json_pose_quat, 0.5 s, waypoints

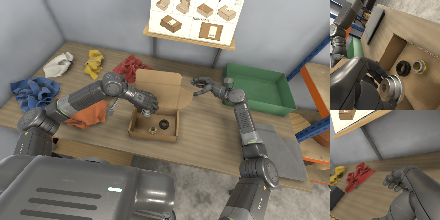R 688 -143 157, -9 88 -47, 99 10 0, 71, tips 15 4 125, 21 89 126, 4 89 125, -12 90 122, -28 92 108. L 528 60 121, 33 -9 -94, 12 99 -5, 41, tips 16 -19 124, 22 -77 125, 4 -74 125, -12 -70 122, -27 -72 109. Base. Camera 133 -66 734, 55 6 -83, 19 -98 6
{"right": {"position": [0.688, -0.143, 0.157], "rotation": [0.381, -0.573, -0.638, -0.345], "gripper": 0.071, "thumb": [0.015, 0.004, 0.125], "index": [0.021, 0.089, 0.126], "middle": [0.004, 0.089, 0.125], "ring": [-0.012, 0.090, 0.122], "little": [-0.028, 0.092, 0.108]}, "left": {"position": [0.528, 0.060, 0.121], "rotation": [0.171, 0.055, 0.983, -0.034], "gripper": 0.041, "thumb": [0.016, -0.019, 0.124], "index": [0.022, -0.077, 0.125], "middle": [0.004, -0.074, 0.125], "ring": [-0.012, -0.070, 0.122], "little": [-0.027, -0.072, 0.109]}, "base": [0.000, 0.000, 0.000]}

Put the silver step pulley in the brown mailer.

{"right": {"position": [0.684, -0.142, 0.157], "gripper": 0.055, "thumb": [0.015, 0.012, 0.125], "index": [0.021, 0.083, 0.126], "middle": [0.004, 0.082, 0.125], "ring": [-0.012, 0.083, 0.122], "little": [-0.028, 0.084, 0.109]}, "left": {"position": [0.528, 0.061, 0.080], "gripper": 0.026, "thumb": [0.017, -0.034, 0.121], "index": [0.020, -0.065, 0.124], "middle": [0.005, -0.072, 0.124], "little": [-0.027, -0.071, 0.109]}}
